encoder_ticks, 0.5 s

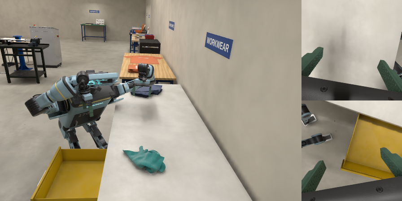R joints 156 36 -75 91 117 -115 -16, 487 -186 1037, 1 8 -100, 99 -14 0, 110. L joints 162 60 -79 110 121 -112 12, 429 292 1012, 9 -11 -99, -74 -68 0, 110. Torso joints 207. Base. Camera 1576 -699 1614, -67 63 -39, 67 74 5
3828,2462,1200,3085,3384,736,1861,110,3891,2731,1149,3294,3422,775,2184,110,207,0,0,2048

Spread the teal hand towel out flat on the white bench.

3828,2461,1200,3085,3384,736,1862,110,3891,2732,1149,3294,3422,775,2184,110,207,109,-76,2049
